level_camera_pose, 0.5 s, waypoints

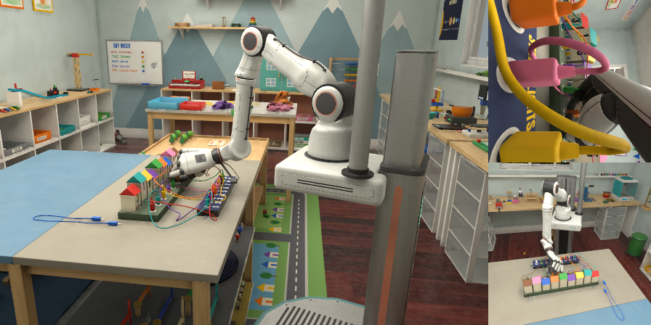R -267 541 1587, -61 62 49, -74 -25 -62, 0, tips 22 50 155, 26 79 157, 9 64 88, -15 61 79, -31 59 72. Base. Camera 1338, 0 28 96, 100 -2 0
R433635647439562549426475438000t500500500i500500500m500500500r500500500l500500500 B500500500

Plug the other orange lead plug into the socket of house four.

R433635647439562549426476438000t503512495i502488494l501500500
